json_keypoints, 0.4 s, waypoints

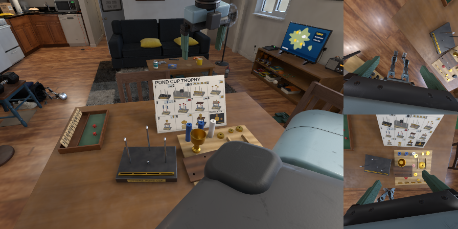R 428 -512 1264, 12 -17 -98, -36 -93 11, 110. L 425 77 1258, 0 0 -100, 0 -100 0, 110. Base. Head -46 37. Camera 123 -62 1414, 56 -57 -60, -72 -70 0
{"right": {"points": [413.6, -491.7, 1381.7, 451.3, -451.5, 1256.9, 405.1, -572.1, 1271.7]}, "left": {"points": [425.1, 77.2, 1378.4, 425.4, 12.1, 1258.5, 425.4, 142.1, 1258.4]}, "base": [0.0, 0.0, 0.000], "head": [-0.800, 0.641]}

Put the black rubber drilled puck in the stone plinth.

{"right": {"points": [333.0, -605.4, 1360.3, 383.9, -577.9, 1236.7, 312.3, -685.4, 1251.7]}, "left": {"points": [424.8, 77.1, 1379.1, 425.2, 12.0, 1259.1, 425.2, 142.0, 1259.0]}, "base": [0.0, -0.1, 0.000]}
